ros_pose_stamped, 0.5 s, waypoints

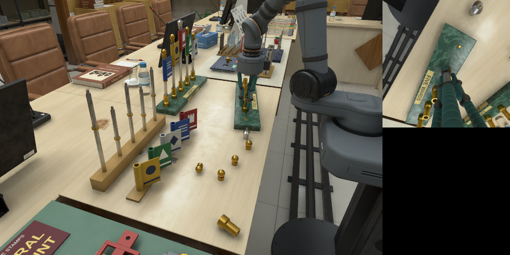R 432 -153 60, -1 0 -100, 18 98 0, 20. Base. Camera 293 849 535, 30 -80 -52, -93 -36 0
pose: {position: {x: 0.4323, y: -0.1528, z: 0.0596}, orientation: {x: -0.091, y: -0.996, z: 0.001, w: 0.004}}
gripper: {position: 0.0205}
base: {forward: 0.0000, left: 0.0000, turn_left: 0.000}

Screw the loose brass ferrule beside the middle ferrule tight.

pose: {position: {x: 0.4323, y: -0.1528, z: 0.0598}, orientation: {x: -0.061, y: -0.998, z: 0.001, w: 0.003}}
gripper: {position: 0.0359}
base: {forward: 0.0000, left: -0.0006, turn_left: 0.000}
